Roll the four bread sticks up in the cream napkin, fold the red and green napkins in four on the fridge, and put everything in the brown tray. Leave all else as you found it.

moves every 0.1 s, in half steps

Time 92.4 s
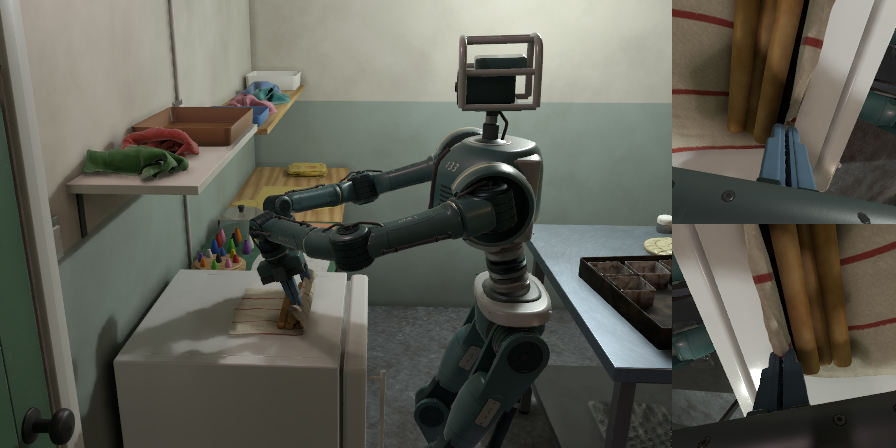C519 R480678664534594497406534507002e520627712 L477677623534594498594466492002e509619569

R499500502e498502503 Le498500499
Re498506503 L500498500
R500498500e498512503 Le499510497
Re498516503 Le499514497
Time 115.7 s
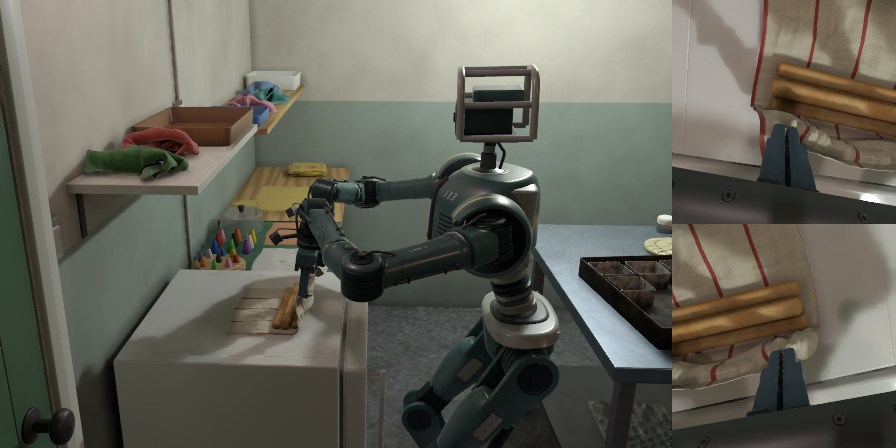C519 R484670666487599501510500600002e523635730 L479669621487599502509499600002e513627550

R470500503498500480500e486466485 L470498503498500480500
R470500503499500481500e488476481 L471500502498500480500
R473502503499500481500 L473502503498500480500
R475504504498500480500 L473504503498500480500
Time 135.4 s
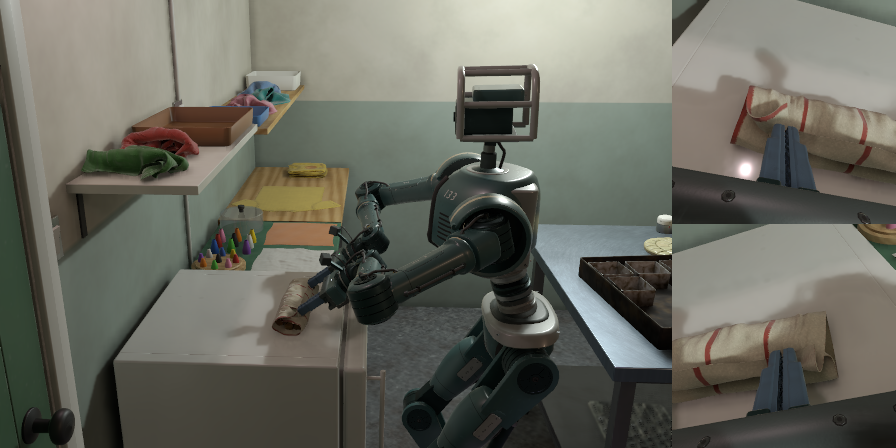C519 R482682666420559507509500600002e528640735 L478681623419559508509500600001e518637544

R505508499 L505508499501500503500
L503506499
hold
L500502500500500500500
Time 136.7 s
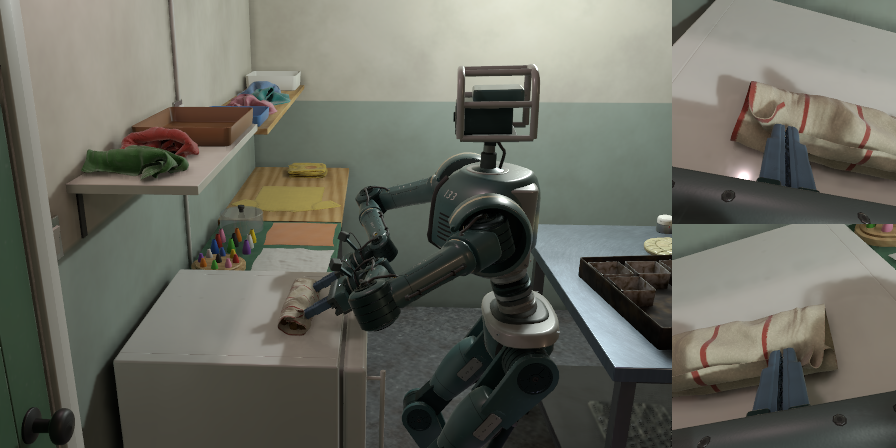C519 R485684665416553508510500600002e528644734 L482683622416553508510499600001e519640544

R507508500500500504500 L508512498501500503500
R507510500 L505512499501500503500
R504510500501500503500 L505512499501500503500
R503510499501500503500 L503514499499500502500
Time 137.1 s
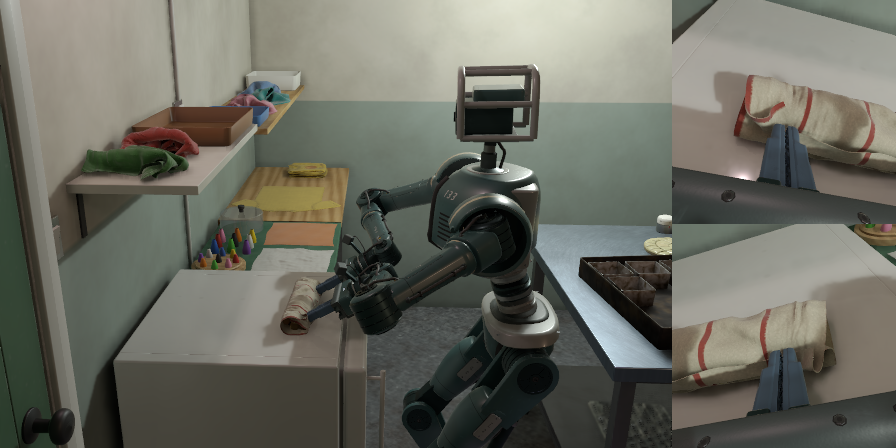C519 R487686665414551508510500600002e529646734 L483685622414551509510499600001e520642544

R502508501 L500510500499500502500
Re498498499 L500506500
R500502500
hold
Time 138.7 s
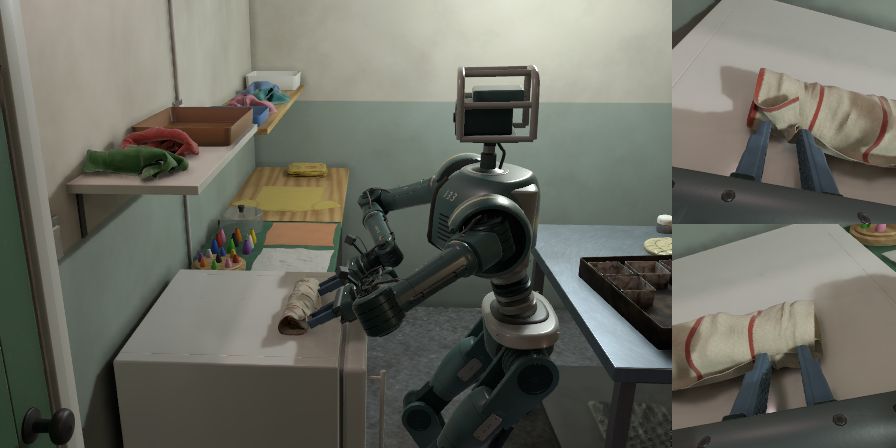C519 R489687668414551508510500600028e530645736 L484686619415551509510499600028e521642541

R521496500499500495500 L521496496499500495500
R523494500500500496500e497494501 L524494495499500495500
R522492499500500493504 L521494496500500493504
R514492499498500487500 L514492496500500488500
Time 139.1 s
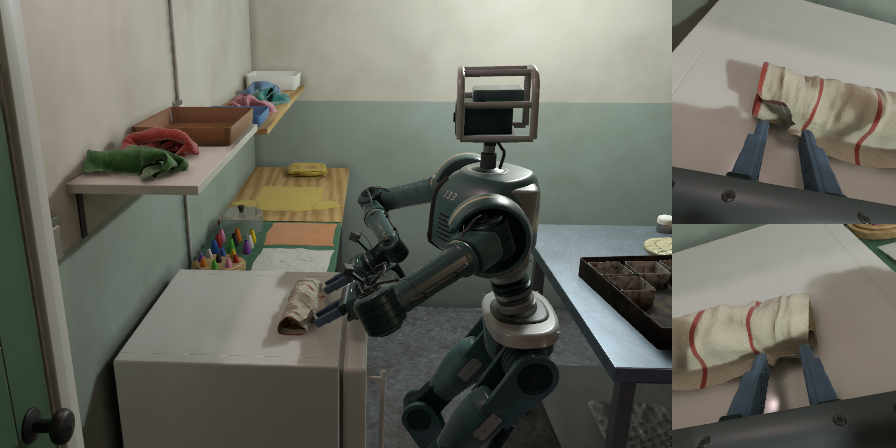C519 R493686668417555508509500600032e530645737 L489685618417555509510499600032e522641541

R508492502499500481504 L506492497498500483504
R504488505499500474500 L505488496496500475500
R504484505498500468504 L505482496496498467504e491462495
R506478506496500467500 L505476496497500466500e493456491
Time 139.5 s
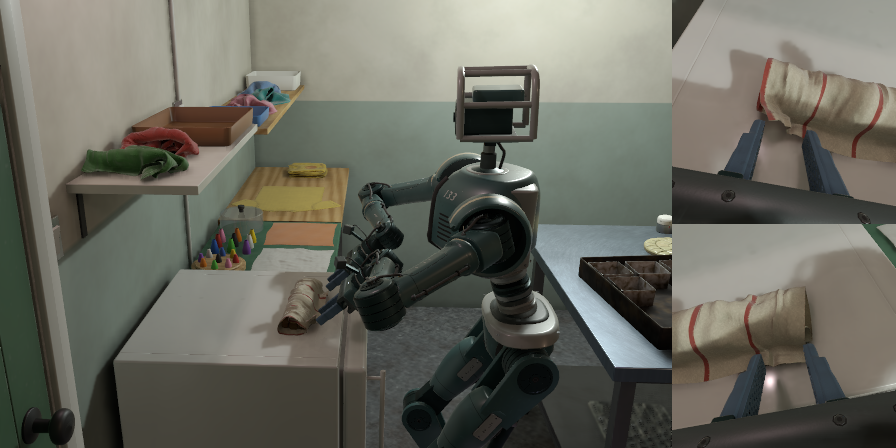C519 R495683668428569507510500600040e530641739 L490682617428569507509500600040e521636539

R506472506497500466505 L503472495497500466505
R503466506499500467500 L502466492497500466500
R503460506499500467504 L501460494498500464504
R502456508497500466500e495462504 L501454494497500466500
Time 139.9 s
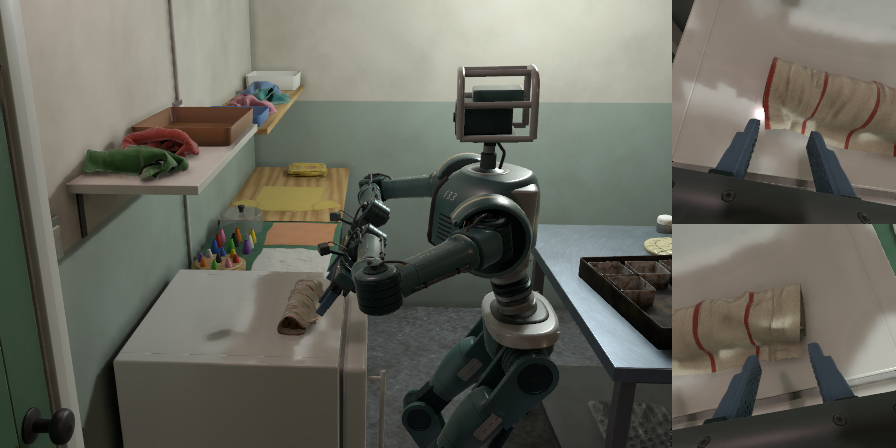C519 R496676670447585505510500600049e530635741 L491675616448585506510499600049e521628538

R500450507498500464504e493456505 L500450493497500466504
R498446508497500466500e492462498 L497446494497500466500
R498446508496498467500 L497446494497500466500
R496454507497498473500 L496454495497500473500
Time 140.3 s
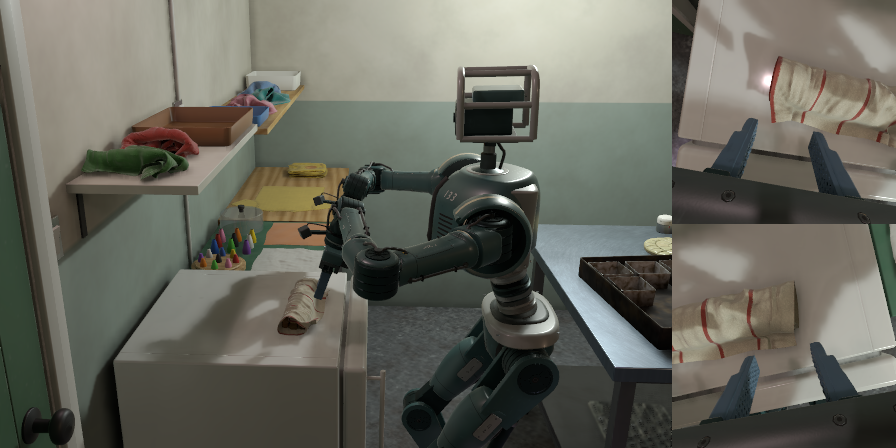C519 R496664671471596502510501600053e528627741 L490663614471596503510499600053e519620539

R497466505499500481500 L498466496498500480500
R499484502501500491500 L499482497
R500496500499500497503 L500494500499500497503
hold
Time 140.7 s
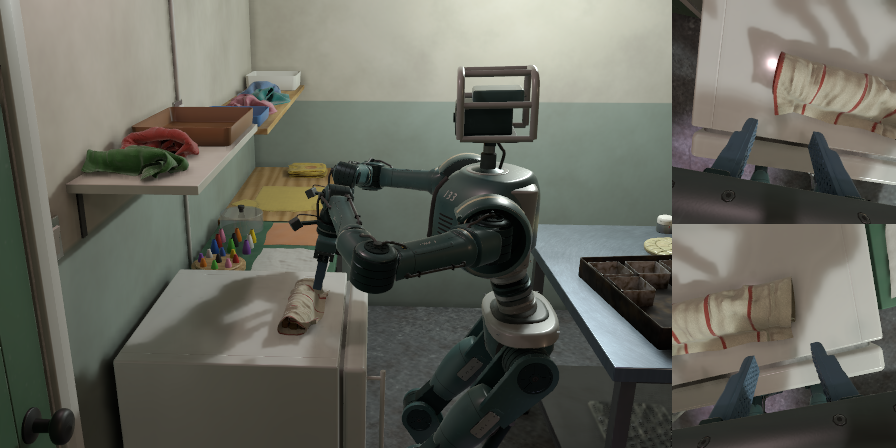C519 R495659672479598501509501600056e527624740 L490658614479598503510499600053e518618540

hold
hold
hold
B500500497
B500500489
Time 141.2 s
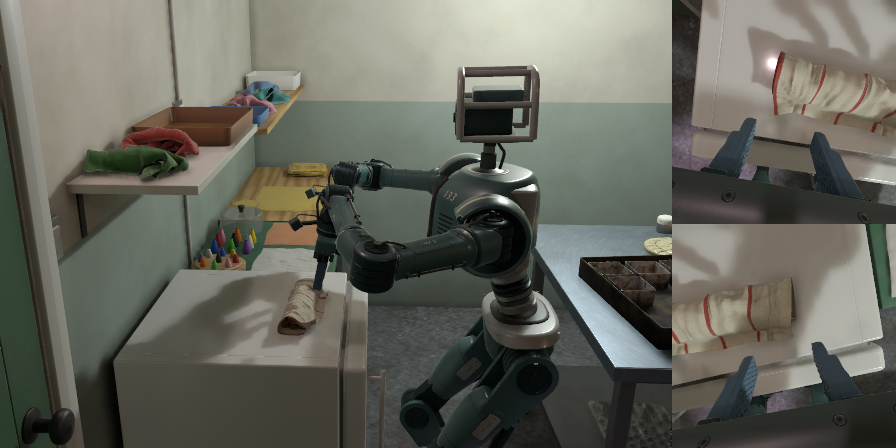C519 R495659672479598501510501600056e528624740 L490658614479598502510500599056e518618541

B500500478
B500500466
B500500454
B500500445
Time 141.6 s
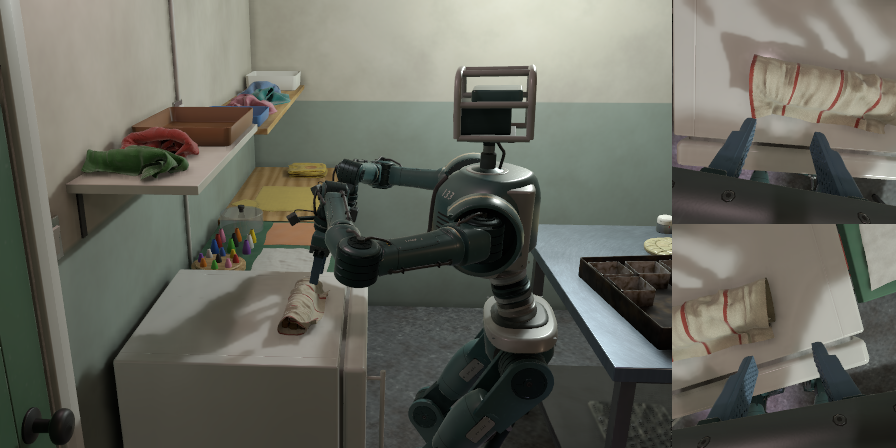C519 R499660682480598503519501598056e538624747 L488659625480598504519500598056e509618549

B500500437
B500500432
B500500426
B500500422
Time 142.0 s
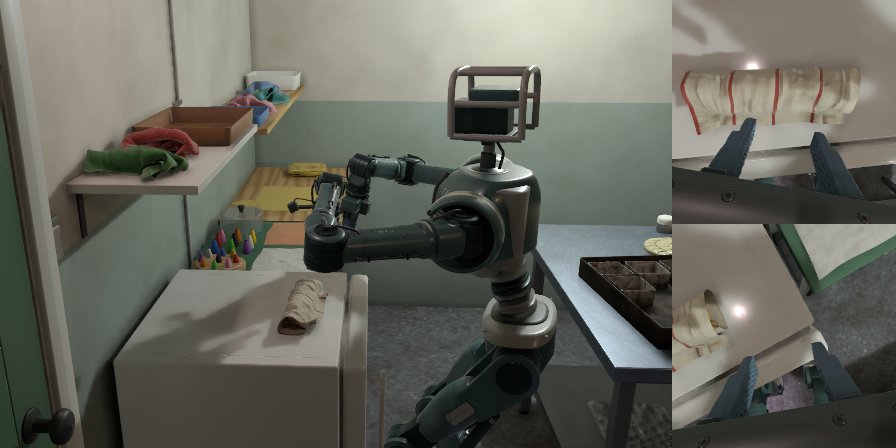C519 R510660701481598507539501592056e561624757 L487659648481598508539500592056e493618569

L500500500 B500500421
B500500422
B500500425
B500500431
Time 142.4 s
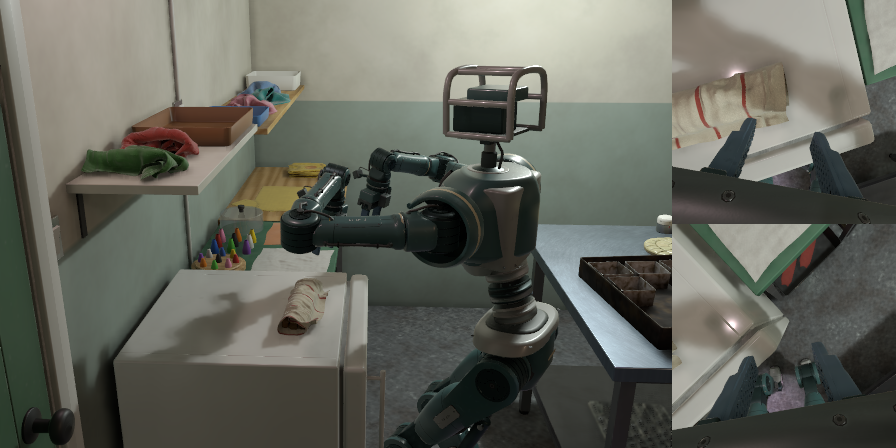C519 R527660721483598512559501581056e589624763 L493659674484598512559500581056e479618596

B500500437
B500500445
B500500453
B500500464
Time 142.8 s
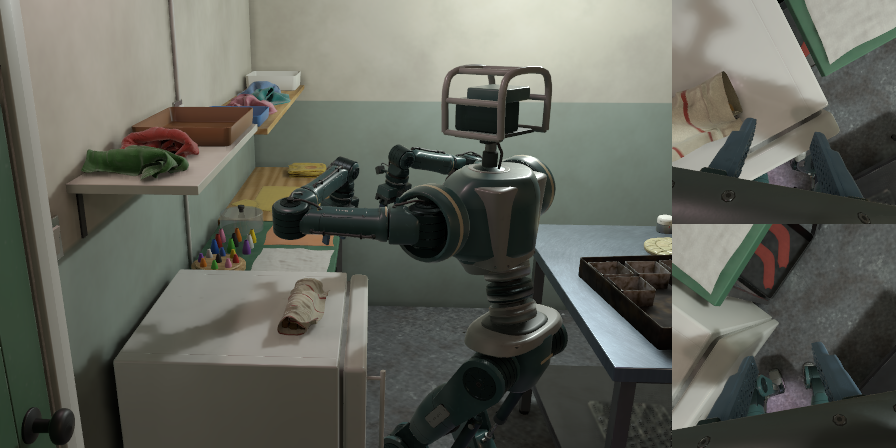C519 R542660732485598514572501570056e610624763 L500659691486598515572500569056e474618617

B500500476
B500500488
hold
hold
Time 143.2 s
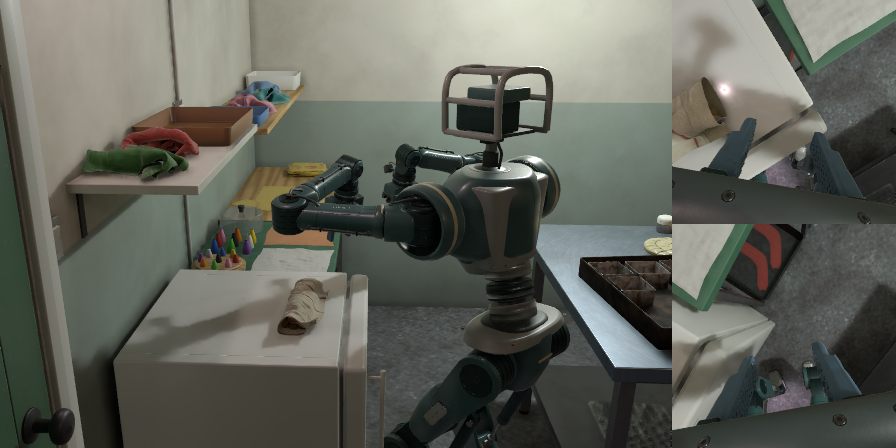C519 R546660735486598515575501566056e616624762 L503659696487598516575500566056e473618623

hold
hold
L498500496500500500503
L489504480498504499500
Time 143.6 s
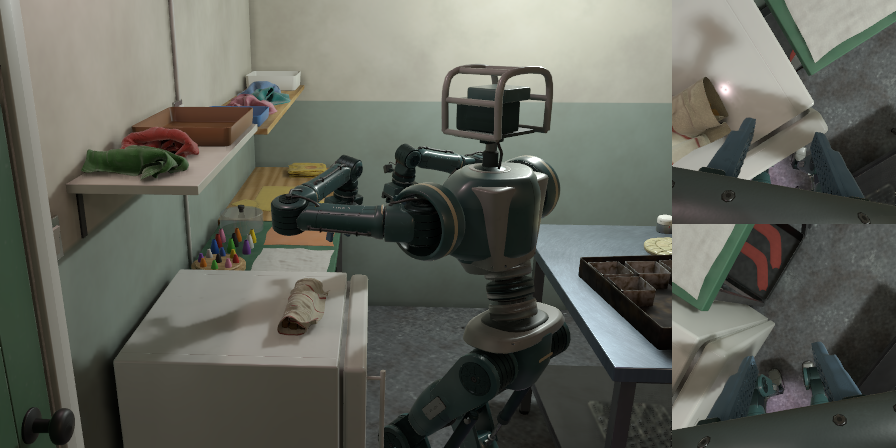C519 R546660734486598515575501566056e616624762 L502659695487598516575500566059e473618622

L478506459495510497509
L465510438491518495500
L457512424490522494508
L458514422488522493500
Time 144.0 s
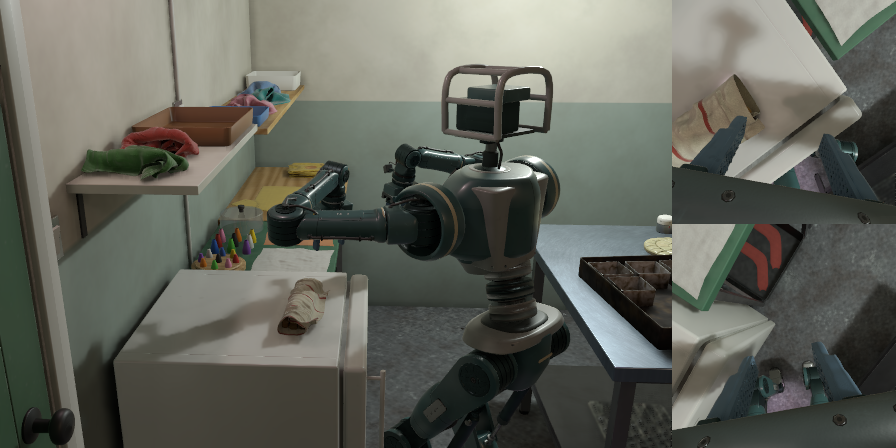C519 R546660734486598515575501566056e616624762 L494661681492599511583501555074e472620608

L459514423488522493507
L464512428488522493500
L465512429490522494507
L469512431490522494500
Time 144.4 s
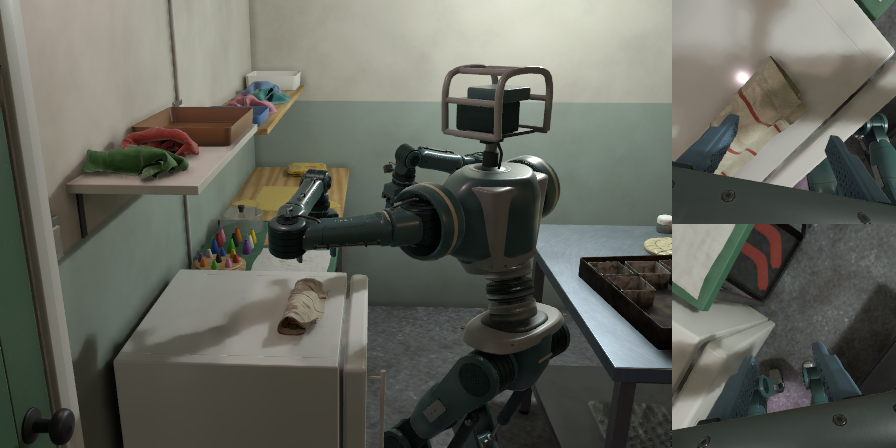C519 R546660734486598515575501566056e616624762 L487664666498600504591500541089e474621592

L472510437490524497504
L476510442494526499500
L477510445498530499503
L478510447500532500500
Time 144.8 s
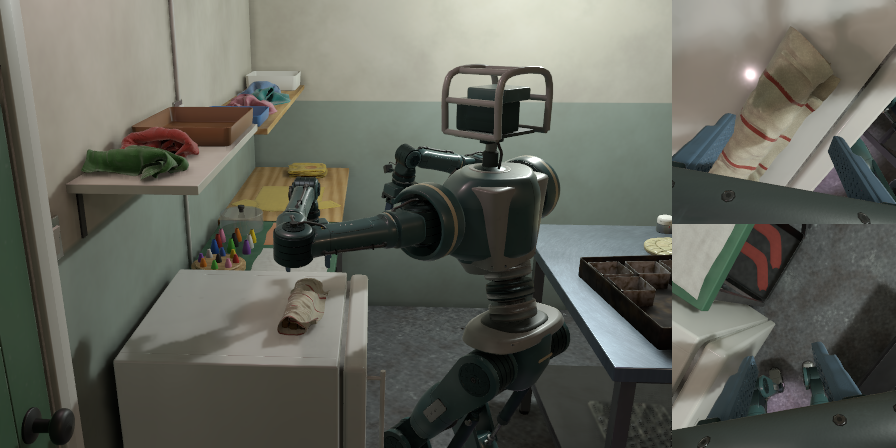C519 R546660734486598515575501566056e616624762 L481666653500600501598499521096e478621580

L479510448500532500504
L483510453500532500500
L486508457500530500500
L490506469499524502500
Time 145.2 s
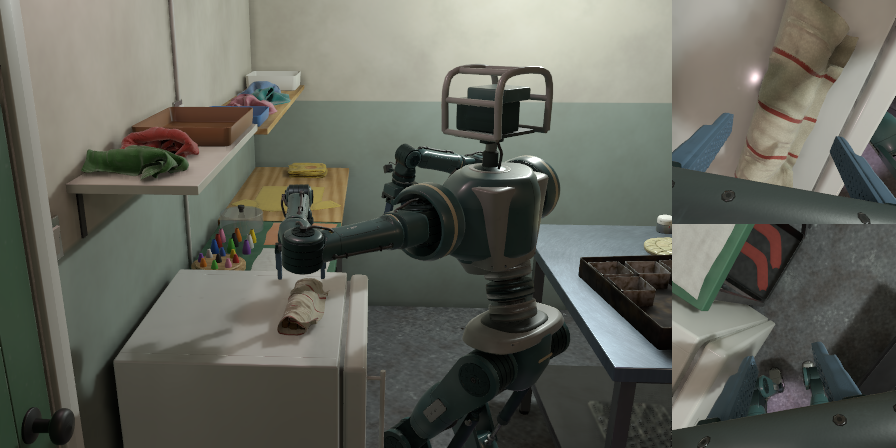C519 R546660734486598515575501566056e616624762 L478668643500600501600500498100e483620569

L494504478499516502500
L497502489500508500500
hold
hold
hold
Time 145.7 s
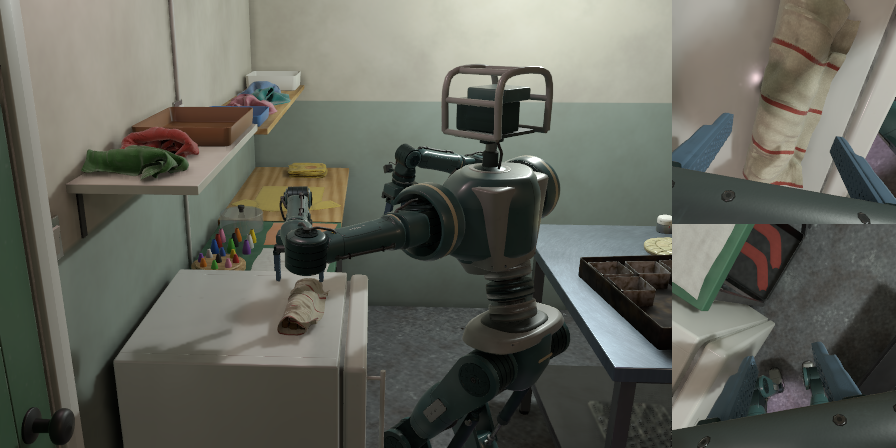C519 R546660734486598515575501566056e616624762 L477668641500600501600500493100e485620566

L501512503
L500526504500502500500
L497540505
L496544507500502500500
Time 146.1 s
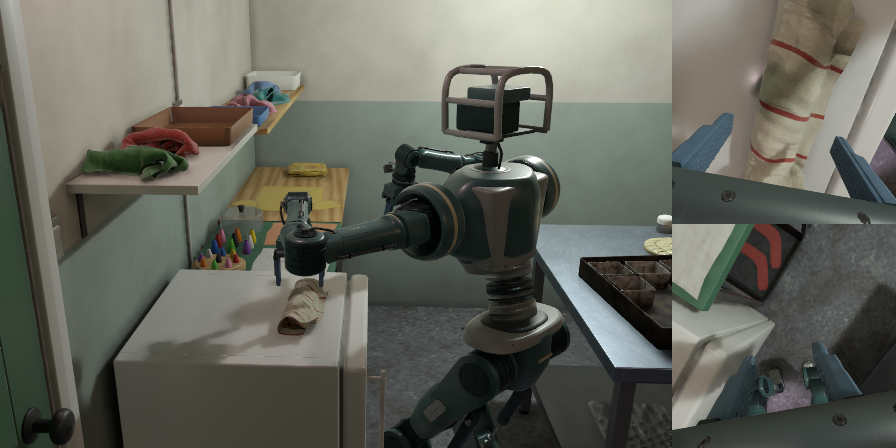C519 R546660734486598515575501566056e616624762 L477673642500600500600500492100e484621567

L497544505
L499538502
L500534500
L500532500
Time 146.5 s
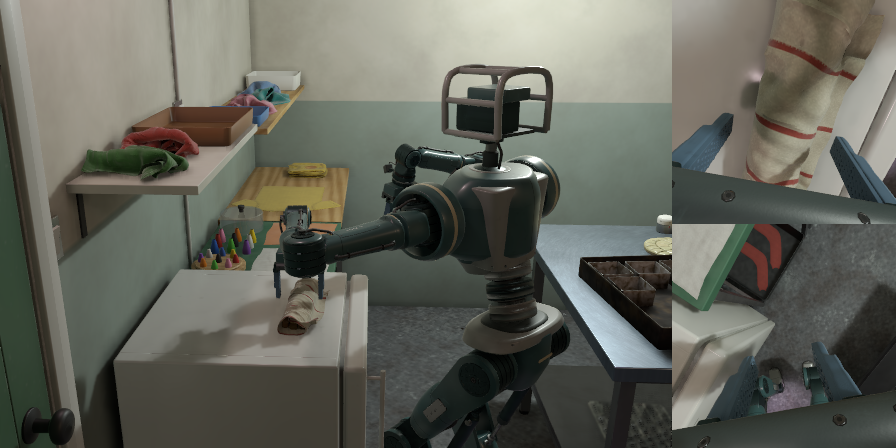C519 R546660734486598515575501566056e616624762 L477682643500600500600500491100e484622568

L500530500
L501528498
L500524500
L500518500
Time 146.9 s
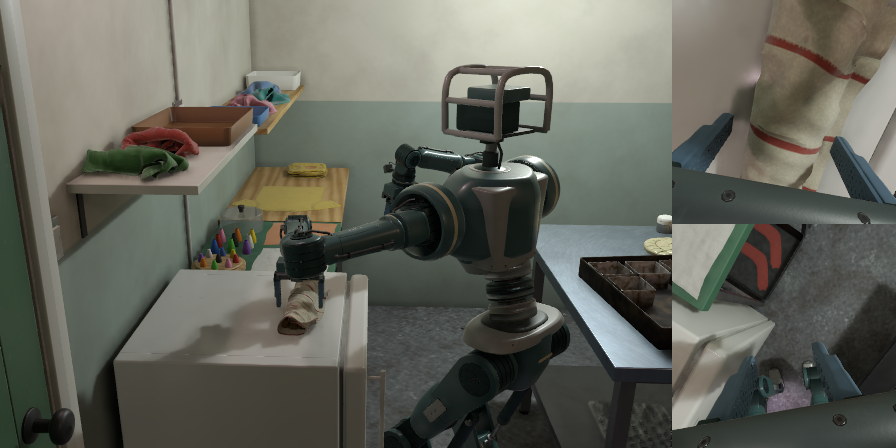C519 R546660734486598515575501566056e616624762 L477688643500600500600500491100e484623568

L500512500
L500508500
hold
hold
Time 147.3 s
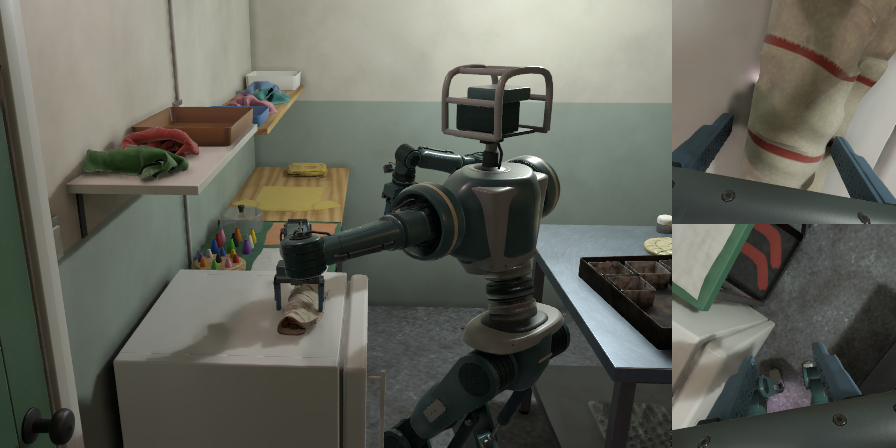C519 R546660734486598515575501566056e616624762 L477690643500600500600500491100e484624568

hold
L500500500500502500497
hold
L500500500500500500497
hold
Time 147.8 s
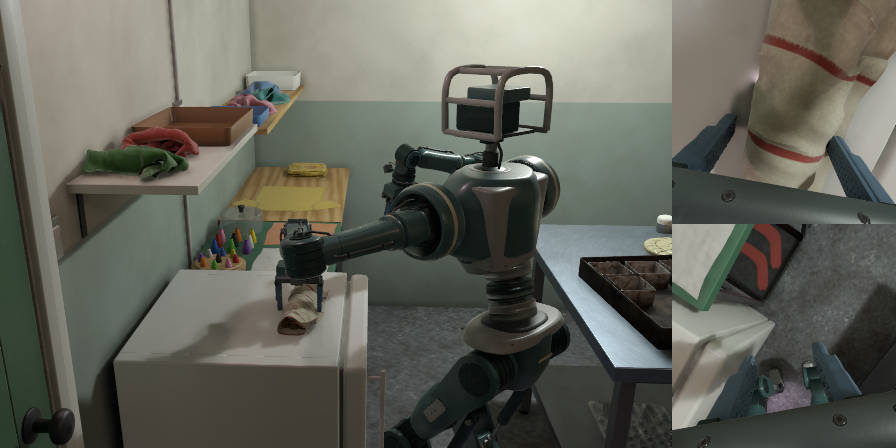C519 R546660734486598515575501566056e616624762 L477690643500600500600500491094e484624568

L500500500500500500497
hold
L500500500500500500497
hold
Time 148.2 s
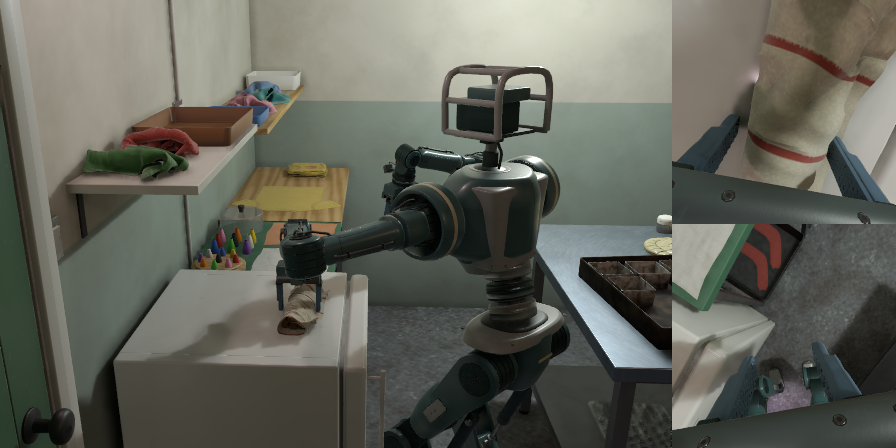C519 R546660734486598515575501566056e616624762 L477690643500600500600500491088e484624568

L500500500500500500497
hold
L500500500500500500497
hold
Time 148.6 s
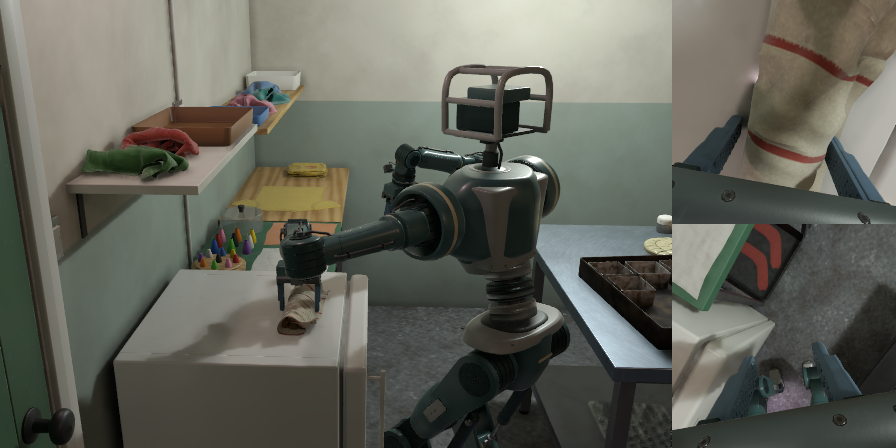C519 R546660734486598515575501566056e616624762 L477690643500600500600500491082e484624568

L500500500500500500497
hold
L500500500500500500497
hold
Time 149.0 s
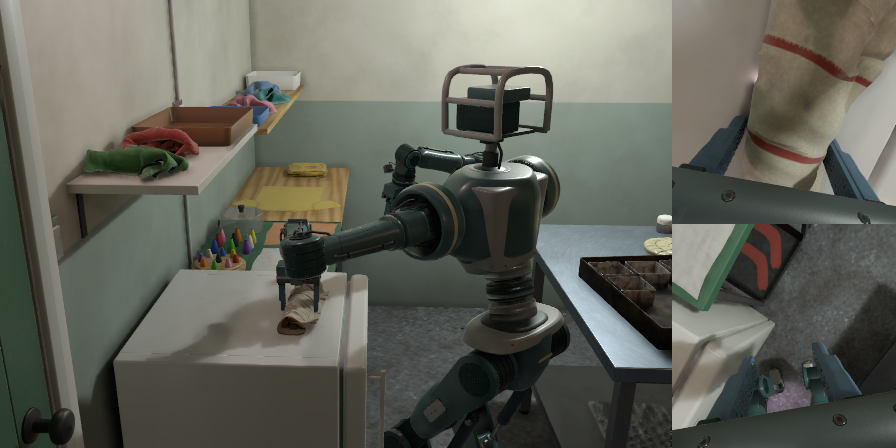C519 R546660734486598515575501566056e616624762 L477690643500600500600500491076e484624568

L500500500500500500497
hold
L500500500500500500497
hold
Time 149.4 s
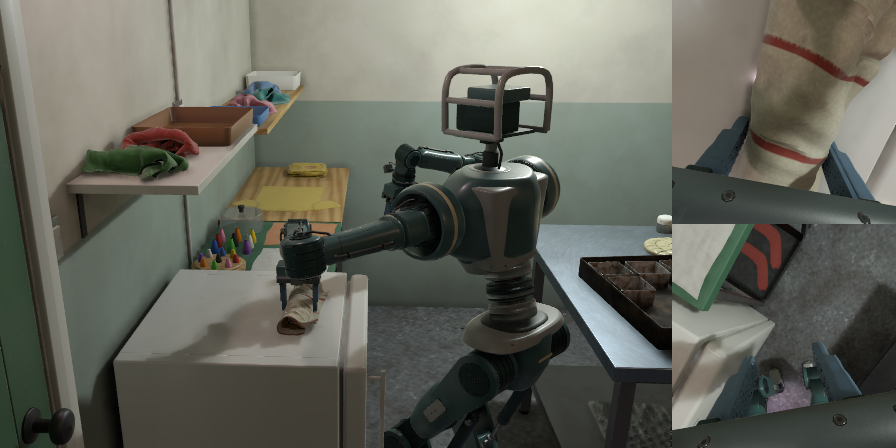C519 R546660734486598515575501566056e616624762 L477690643500600500600500491070e484624568

L500500500500500500497
hold
hold
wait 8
L500494500
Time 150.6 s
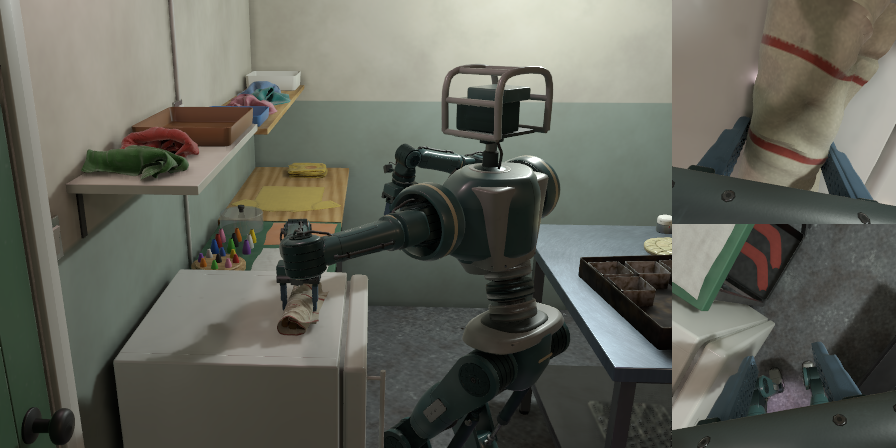C519 R546660734486598515575501566056e616624762 L477690643500600500600500491067e484623568

L498490499
L497484501500500500497
L497478501500500500496
L497476501500500500509
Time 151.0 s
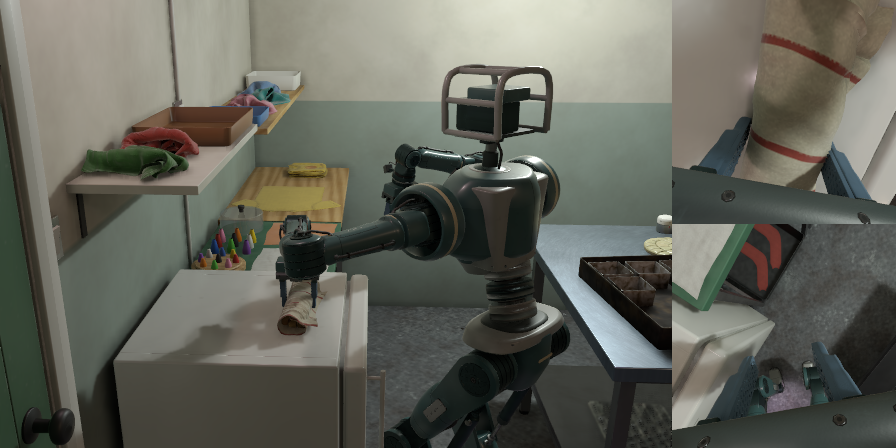C519 R546660734486598515575501566056e616624762 L476686643500600501600500491064e484623568

L498478499500500500497
L497478501
L497478501
L497484501498500499497
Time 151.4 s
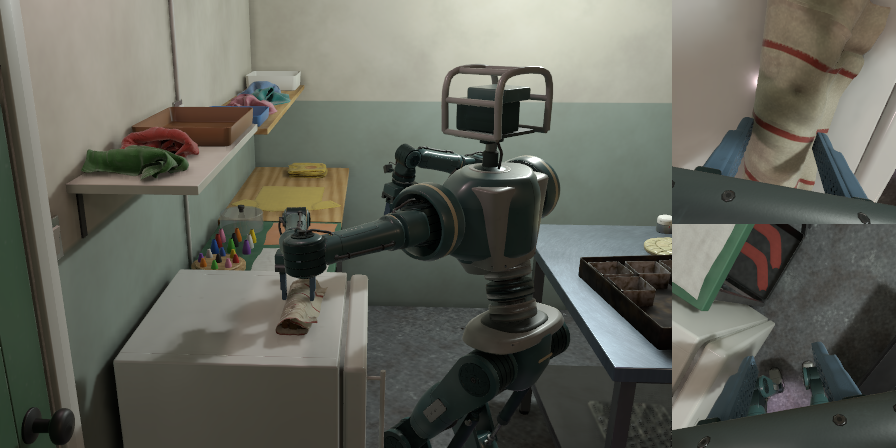C519 R546660734486598515575501566056e616624762 L476682643500600501600500491061e484622567

hold
L500498500500500500497
hold
L500500500500500500497
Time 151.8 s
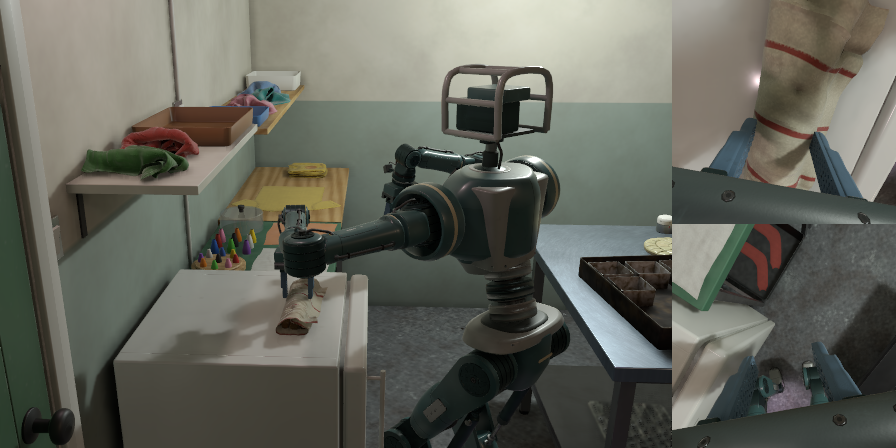C519 R546660734486598515575501566056e616624762 L476681643500600500600500491055e484622568

hold
L500500500500500500497
hold
L500500500500500500497
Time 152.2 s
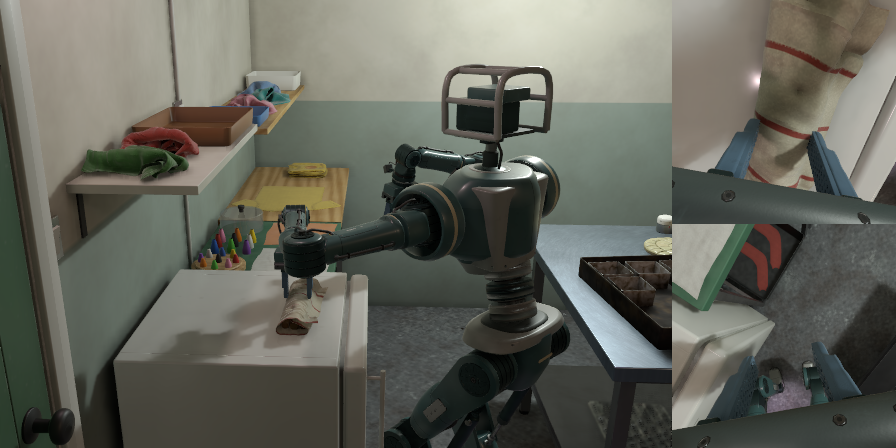C519 R546660734486598515575501566056e616624762 L476681643500600500600500491049e484622568

hold
L500500500500500500497
hold
L500500500500500500497
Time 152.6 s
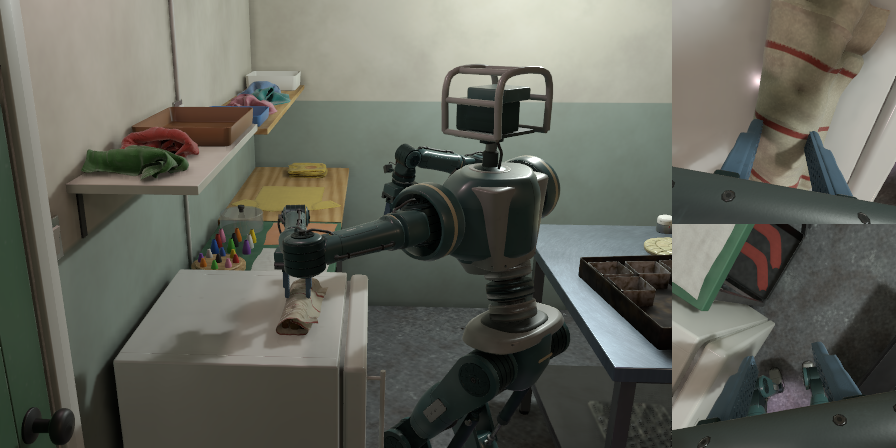C519 R546660734486598515575501566056e616624762 L476681643500600500600500491043e484622568

hold
L500500500500500500497
hold
L500500500500500500497
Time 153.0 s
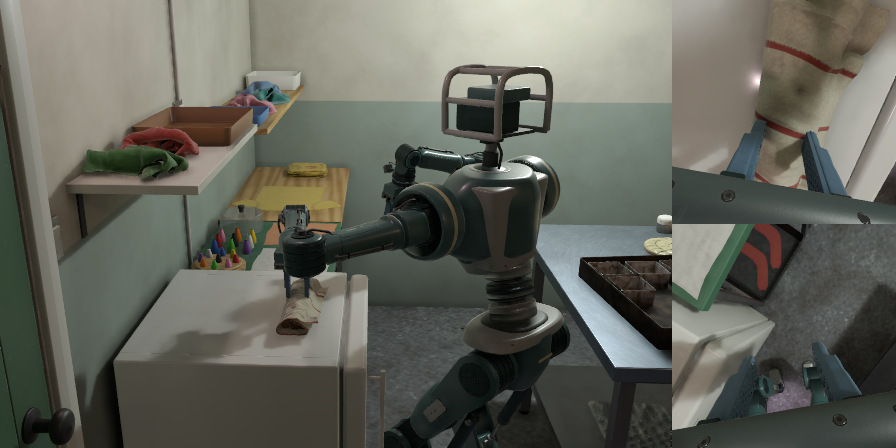C519 R546660734486598515575501566056e616624762 L476681643500600500600500491037e484622568

hold
L500500500500500500497
hold
L500500500500500500497
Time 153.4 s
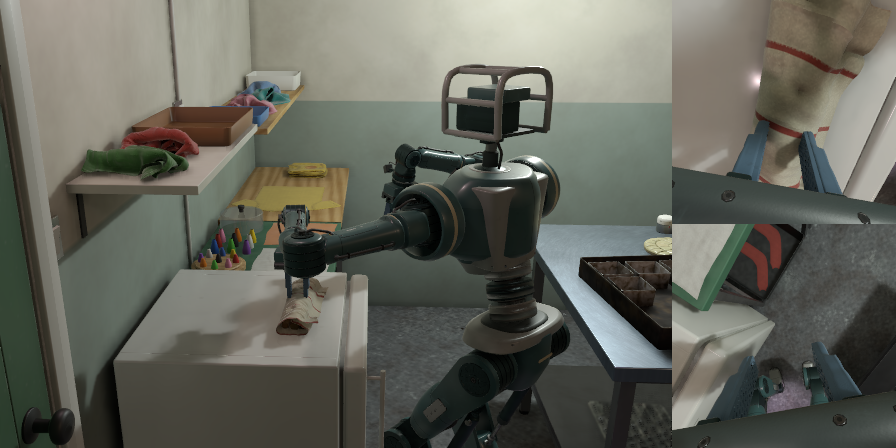C519 R546660734486598515575501566056e616624762 L476681643500600500600500491031e484622568

hold
L500500500500500500540
L500500500500500500540
L500500500500500500540
